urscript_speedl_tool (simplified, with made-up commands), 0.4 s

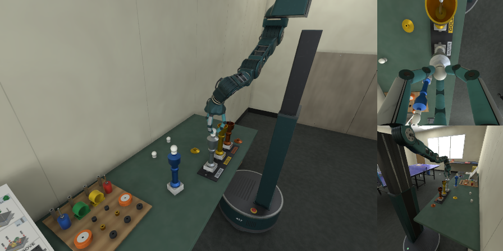R 126 431 771, 0 100 -1, 48 -1 -88, 25, tips 0 -21 153, 18 10 153, -18 10 152. Base. Camera 697, 0 47 88, 100 -1 0

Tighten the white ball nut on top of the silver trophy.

speedl(in_tool([0.000, -0.001, -0.024, 0.00, 0.01, -1.06]), a=5)
rq_move(217)
set_thumb([0.000, -0.006, 0.000])
set_index([0.007, 0.005, 0.001])
set_middle([-0.009, 0.005, 0.007])
set_base([0.000, 0.000, 0.000])
